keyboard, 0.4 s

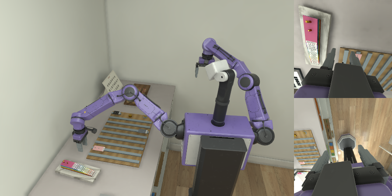R 386 729 1431, 0 100 0, 100 0 -9, 94. L -383 1057 1103, 0 100 0, 25 0 97, 47. Base. Camera 1998, 1 54 84, 100 -1 0

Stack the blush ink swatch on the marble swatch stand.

L> d45 f28 w46 q1
